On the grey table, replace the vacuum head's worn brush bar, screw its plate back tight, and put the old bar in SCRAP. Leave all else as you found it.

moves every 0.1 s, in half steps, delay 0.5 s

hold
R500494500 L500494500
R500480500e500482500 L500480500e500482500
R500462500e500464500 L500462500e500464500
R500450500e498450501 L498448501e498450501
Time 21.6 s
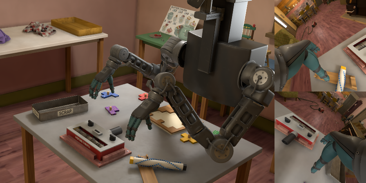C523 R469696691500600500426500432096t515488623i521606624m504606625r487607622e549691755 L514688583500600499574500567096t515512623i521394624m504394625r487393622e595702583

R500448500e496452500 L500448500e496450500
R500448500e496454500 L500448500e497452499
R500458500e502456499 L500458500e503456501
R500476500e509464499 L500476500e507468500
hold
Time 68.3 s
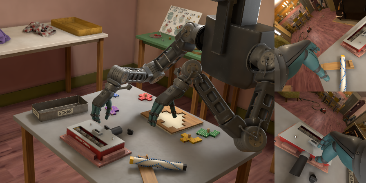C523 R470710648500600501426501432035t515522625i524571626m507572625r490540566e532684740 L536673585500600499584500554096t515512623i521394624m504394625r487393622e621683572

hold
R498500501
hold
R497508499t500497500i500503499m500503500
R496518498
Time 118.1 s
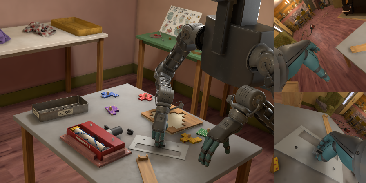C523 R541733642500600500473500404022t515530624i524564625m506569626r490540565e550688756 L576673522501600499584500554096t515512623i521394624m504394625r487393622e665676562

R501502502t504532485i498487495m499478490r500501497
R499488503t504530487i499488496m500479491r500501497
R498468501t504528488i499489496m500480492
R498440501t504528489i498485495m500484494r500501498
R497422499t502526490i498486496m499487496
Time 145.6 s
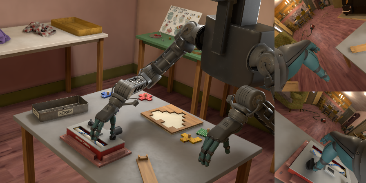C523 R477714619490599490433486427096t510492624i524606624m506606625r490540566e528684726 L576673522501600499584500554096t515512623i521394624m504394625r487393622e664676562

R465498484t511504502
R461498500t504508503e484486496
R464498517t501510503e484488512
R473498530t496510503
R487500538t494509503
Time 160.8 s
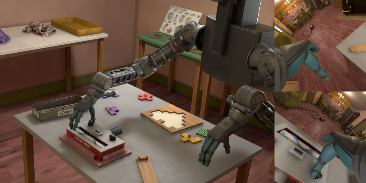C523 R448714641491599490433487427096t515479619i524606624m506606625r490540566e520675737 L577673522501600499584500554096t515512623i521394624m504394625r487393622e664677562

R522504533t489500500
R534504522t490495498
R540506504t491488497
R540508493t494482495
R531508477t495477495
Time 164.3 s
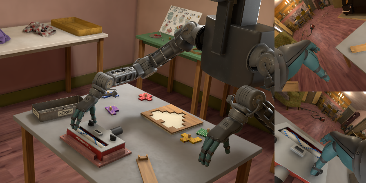C523 R451715642491599490433486427096t516480620i524606624m506606625r490540566e522676739 L576673522501600499584500554096t515512623i521394624m504394625r487393622e664677562

hold
R496500498t499502501
R490500494t498503501
R487498494
R485498495
R488500500
R493500500t497503502
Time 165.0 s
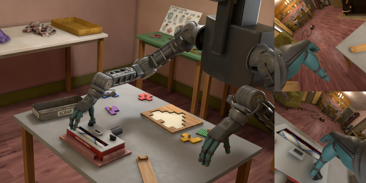C523 R450714641491599490433486427096t516478618i524606624m506606625r490540566e522676738 L576673522501600499584500554096t515512623i521394624m504394625r487393622e664677561

Rt496503502
hold
Rt496504501
Rt495504501
R495500503
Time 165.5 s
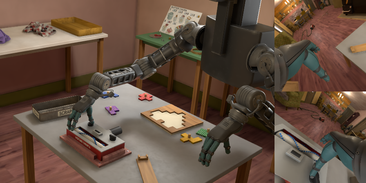C523 R448714640491599490433486427096t516478618i524606624m506606625r490540566e521675736 L577673522501600499584500554096t515512623i521394624m504394625r487393622e664677561

R487500505
R480500510
R477498516t495503501
R481498523
R484500528t491503501
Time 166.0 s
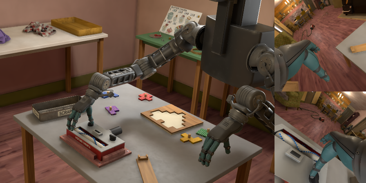C523 R448714640491599489433486427096t515479618i524606624m506606625r490540566e521675736 L577673522501600499584500554096t515512623i521394624m504394625r487393622e664677561

R489500528t488503500
R491502524t484502500
Rt480502499
Rt478500498
Rt476501498
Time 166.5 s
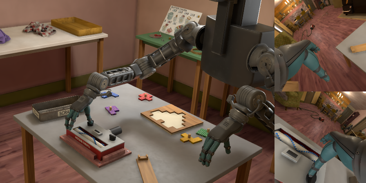C523 R445714642491599489432486428096t523480619i524606624m506606625r490540566e520674737 L577673522501600499584500554096t515512623i521394624m504394625r487393622e665677562

R490504515t475500497
R492504507t474500497
R494502494t474500497
R492502502
R489500516t481502498
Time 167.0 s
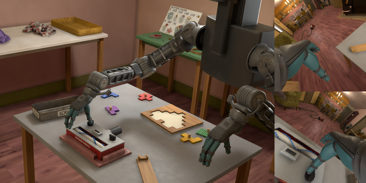C523 R445714643491599489431486429096t525483621i524606624m506606625r490540566e520674738 L577673522501600499584500554096t515512623i521394624m504394625r487393622e664677562

R487500529t482504499
R487500529t483504499
R489502525t478504498
Rt476504498
Rt476503498
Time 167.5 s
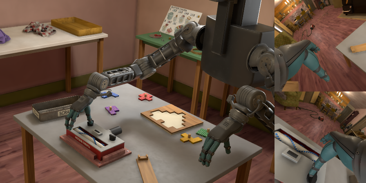C523 R446714641492599489431486429096t518480620i524606624m506606625r490540566e520675737 L577673522501600499584500554096t515512623i521394624m504394625r487393622e664677562

Rt480502498
Rt481502498
R489504513t482502498
R493504500t482502498
R494504494t483502498
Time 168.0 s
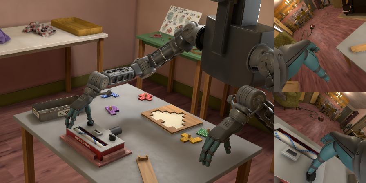C523 R445714643492599489431486429096t523484622i524606624m506606625r490540566e521675738 L577673522501600499584500554096t515512623i521394624m504394625r487393622e664677562

R490502506t485502499
R487498522t490504500
R489498528t491504501
R491500524t489504500
hold
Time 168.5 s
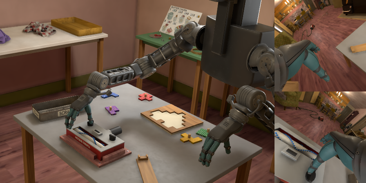C523 R445714642492599489431487429096t522482620i524606624m506606625r490540566e520675737 L577673522501600499584500554096t515512623i521394624m504394625r487393622e664677561

Rt486501499
hold
hold
R492502502t485500499
R492502495
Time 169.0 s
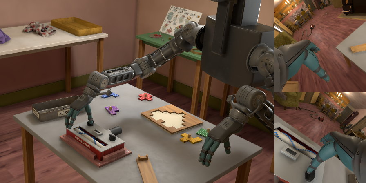C523 R445714644491599489432486428096t527485621i524606624m506606625r490540566e521674738 L577673522501600499584500554096t515512623i521394624m504394625r487393622e664677561

R493502500
R493500511
R493500520
R494500522t487503500
Rt486503500
R493502516
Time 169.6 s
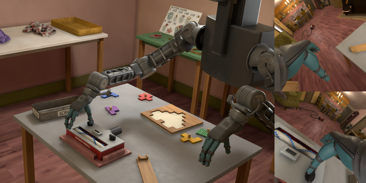C523 R445714643491599489432486428096t525482620i524606624m506606625r490540566e520675737 L577673522501600499584500554096t515512623i521394624m504394625r487393622e664677561

hold
hold
R492502502t485500499
R491502493
R491502501
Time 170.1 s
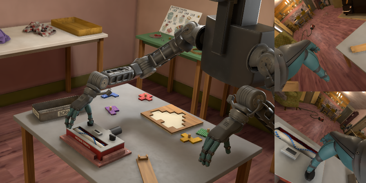C523 R445714644491599489432486428096t528486621i524606624m506606625r490540566e521674739 L577673522501600499584500554096t515512623i521394624m504394625r487393622e664677562

R491500512
R493500520t488504501
R494500522
Rt486503500
hold
R494504513t486501499
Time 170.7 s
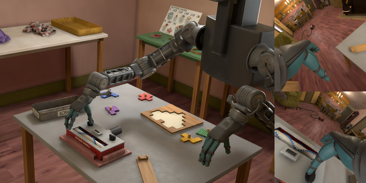C523 R445714643491599489432486428096t526483620i524606624m506606625r490540566e520675737 L577673522501600499584500554096t515512623i521394624m504394625r487393622e664677562

hold
Rt486500499
R492502507
R491502496t485498499
hold
R492502507
R494500517
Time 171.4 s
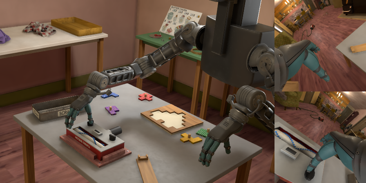C523 R445714644491599489432486428096t528487621i524606624m506606625r490540566e521674739 L577673522501600499584500554096t515512623i521394624m504394625r487393622e664677561

R494500522
R496502521t487502500
hold
hold
Rt486498498
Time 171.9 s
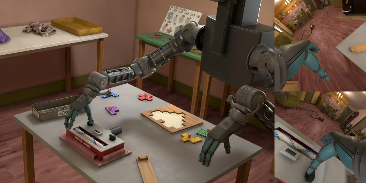C523 R445714643491599489432486428096t527483621i524606624m506606625r490540566e520674738 L577673522501600499584500554096t515512623i521394624m504394625r487393622e664677561

hold
R493504511
R492502502
R492502495
R491502501
R494500513t487501500
R493500520t487502500
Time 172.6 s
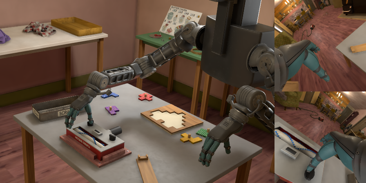C523 R445714644491599489432486428096t529486622i524606624m506606625r490540566e521675739 L577673522501600499584500554096t515512623i521394624m504394625r487393622e664677561

R496500521e498490520
R497502518t486501499
Rt486500499
hold
Rt485497498
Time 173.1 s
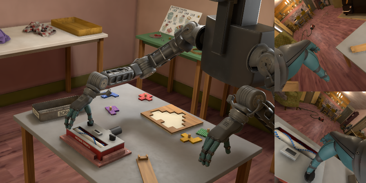C523 R445714644491599489432486428096t528484621i524606624m506606625r490540566e521675738 L577673522501600499584500554096t515512623i521394624m504394625r487393622e664677561

hold
R492502507
R491502496
hold
R491500508
R492500518t487502500
R494500522t487502500
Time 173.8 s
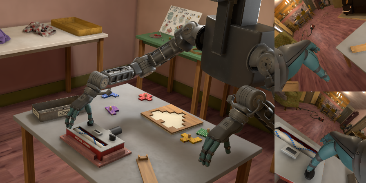C523 R445714644491599489432486428096t528487622i524606624m506606625r490540566e520674739 L577673522501600499584500554096t515512623i521394624m504394625r487393622e664677562

R496500521
Rt486500499
hold
hold
R492504502t485497498
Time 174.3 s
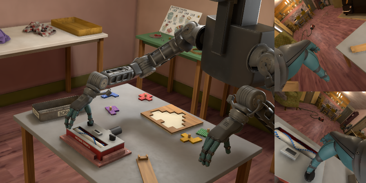C523 R445714644491599489432486428096t528485621i524606624m506606625r490540566e520674739 L577673522501600499584500554096t515512623i521394624m504394625r487393622e664677562

R490502494
R491502501
R493500516
R495500524t487502500
R497500523
R497502518t486500499
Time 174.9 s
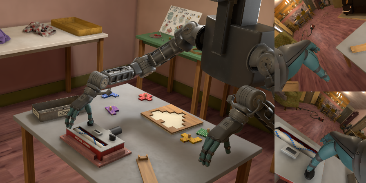C523 R445714644491599489432486428096t528485621i524606624m506606625r490540566e520674738 L577673522501600499584500554096t515512623i521394624m504394625r487393622e664677562

hold
Rt485497498
hold
hold
R490504503
